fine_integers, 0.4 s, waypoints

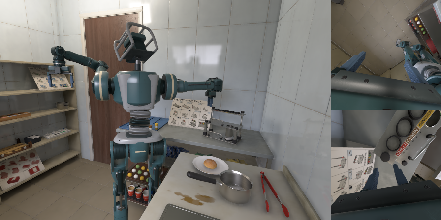R 253 -654 263, -1 0 -100, -99 14 1, 41. L 154 472 425, 0 0 -100, 0 -100 0, 110. Base. Camera -1030 92 519, 94 -25 -22, -25 -97 3
25319,-65396,26285,20593,-23645,-23,4137,15411,47193,42526,-31412,-4,-4,11000,0,0,0

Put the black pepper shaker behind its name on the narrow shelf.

27937,-57232,24397,23061,-21322,-73,4137,15424,47193,42426,-31414,-6,-13,11000,-5,9,2
